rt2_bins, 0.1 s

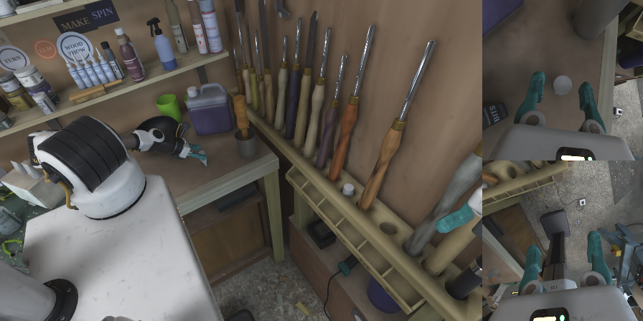R 455 -233 433, 0 0 -100, 0 -100 0, 72. L 295 545 70, 71 0 -71, 0 -100 0, 53. Camera 189 -251 748, 23 68 -70, 88 -45 -15

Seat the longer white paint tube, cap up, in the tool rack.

0 128 128 128 128 128 128 0 129 128 126 128 128 128 66
